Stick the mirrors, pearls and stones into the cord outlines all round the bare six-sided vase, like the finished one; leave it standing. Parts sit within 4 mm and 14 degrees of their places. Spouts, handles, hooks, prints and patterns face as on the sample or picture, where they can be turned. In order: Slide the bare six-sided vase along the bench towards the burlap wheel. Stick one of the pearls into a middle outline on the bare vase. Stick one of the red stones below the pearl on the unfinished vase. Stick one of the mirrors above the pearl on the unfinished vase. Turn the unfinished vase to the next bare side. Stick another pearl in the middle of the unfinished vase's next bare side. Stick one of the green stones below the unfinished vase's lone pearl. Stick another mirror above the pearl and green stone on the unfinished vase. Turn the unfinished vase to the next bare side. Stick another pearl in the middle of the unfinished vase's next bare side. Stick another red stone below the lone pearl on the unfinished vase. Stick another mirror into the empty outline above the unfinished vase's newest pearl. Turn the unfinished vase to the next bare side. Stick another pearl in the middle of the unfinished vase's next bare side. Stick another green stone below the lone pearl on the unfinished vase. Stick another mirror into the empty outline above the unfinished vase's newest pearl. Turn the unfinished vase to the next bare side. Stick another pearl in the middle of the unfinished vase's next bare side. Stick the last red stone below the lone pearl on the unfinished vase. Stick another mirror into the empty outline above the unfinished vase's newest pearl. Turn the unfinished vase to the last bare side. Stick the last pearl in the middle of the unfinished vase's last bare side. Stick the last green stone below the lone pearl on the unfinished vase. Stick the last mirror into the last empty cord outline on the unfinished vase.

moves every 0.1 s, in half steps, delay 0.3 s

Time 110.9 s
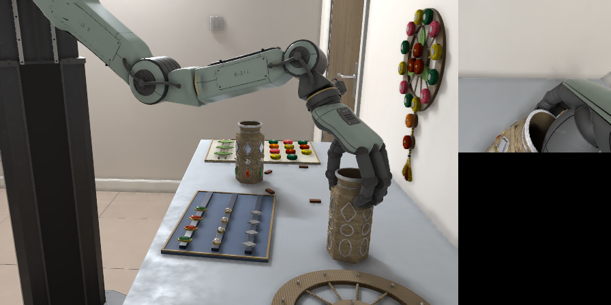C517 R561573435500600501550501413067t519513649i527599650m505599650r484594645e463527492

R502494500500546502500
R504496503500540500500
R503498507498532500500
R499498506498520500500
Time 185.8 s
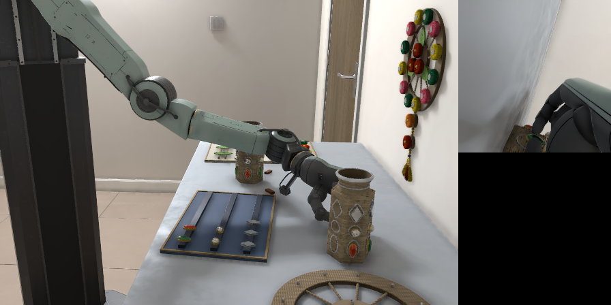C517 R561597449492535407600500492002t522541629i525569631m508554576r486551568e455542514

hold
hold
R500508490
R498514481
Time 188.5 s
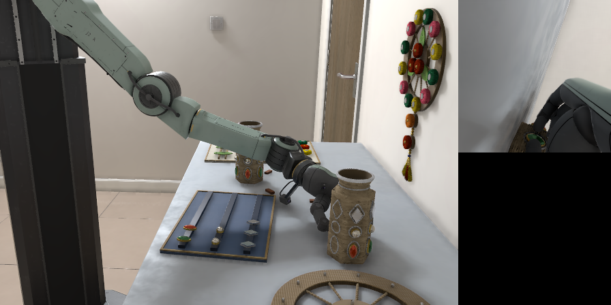C517 R561599443493536407600501493005t522539629i524574631m508552587r486549577e458539511

R481492523515510489500
R470488516522516484500
R467486512524520482500
R470486508526520483500
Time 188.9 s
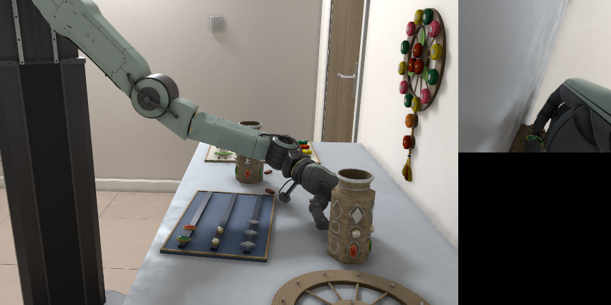C517 R560599446492539408600498490006t522538629i524575631m508552589r486548579e454543513

R472490509525520485500
R472492507525520485500
R470490506526520483500
R466492506526520483500
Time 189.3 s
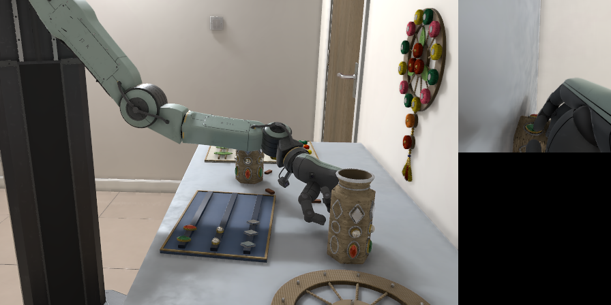C517 R553597449486557419596488475006t522538629i524575631m508552589r486548579e447549514

R464494507526520483500
R462494507526520483500
R458496506524520484500
R456496506524520484500
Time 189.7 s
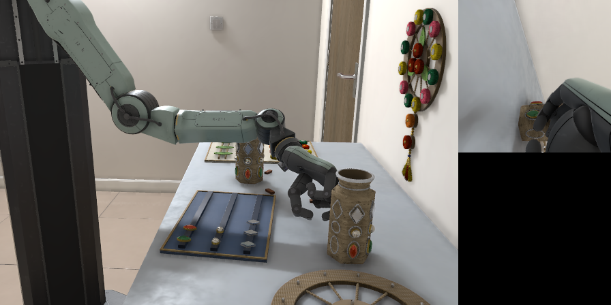C517 R546596452484574435589483458006t522538629i524575631m508552589r486548579e441553514

R452498507526520483500
R450498506526520483500
R452500505525520485500
R455500503525520485500
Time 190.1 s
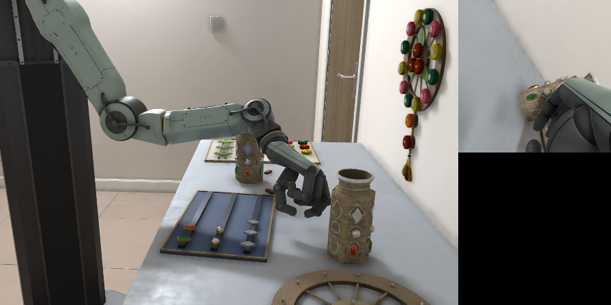C517 R537596454487587453579481442006t522538629i524575631m508552589r486548579e433558513

R456502504525520485500
R456502504526520483500
R458500504526520483500
R458502504525520485500
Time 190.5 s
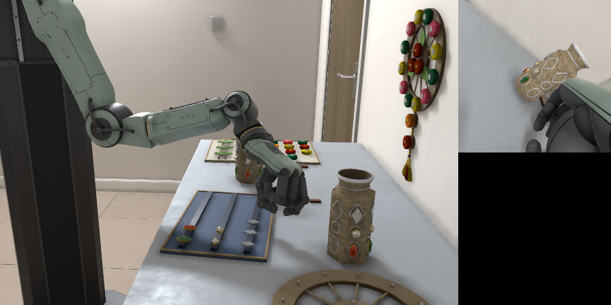C517 R527596456494596472567484428006t522538629i524575631m508552589r486548579e424561513

R458502504525518485500
R458502504526518483500
R461502502524518484500
R467502504521516488500
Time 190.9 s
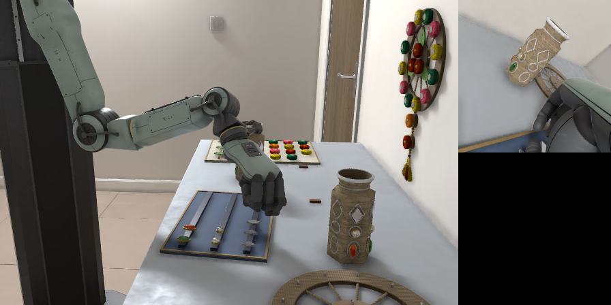C517 R517597458506600495552493415006t522538629i524575631m508552589r486548579e416564513

R481502502
R494502501504502499500
hold
hold
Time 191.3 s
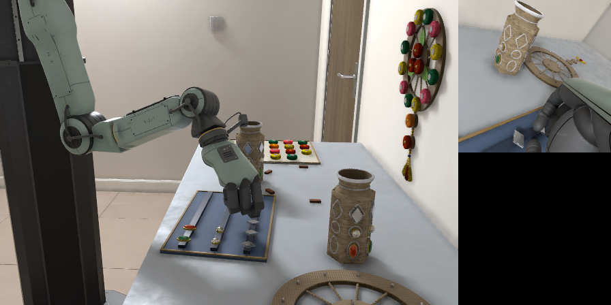C517 R510597460515599508542501409006t522538629i524575631m508552589r486548579e409566514

R512504500
R524510503
R525518505
R520524504
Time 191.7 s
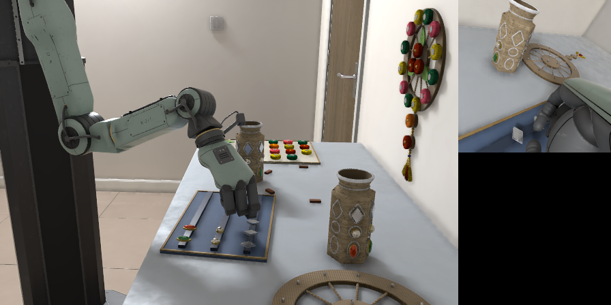C517 R511597460515598509542501409006t522538629i524575631m508552589r486548579e410566514

R512522502
R504516501
hold
hold
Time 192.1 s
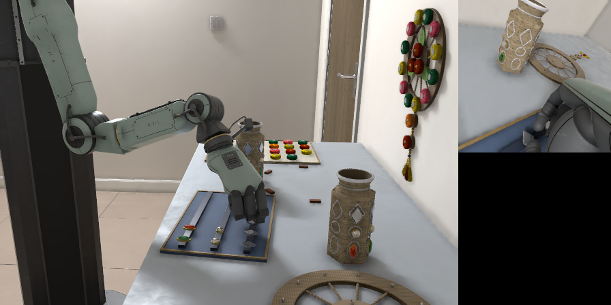C517 R515601460515599509542501409006t522538629i524575631m508552589r486548579e412565513

hold
Rt500504500i500496500
Rt500505500i500495500
Ri501495500
Rt500499500i501494500
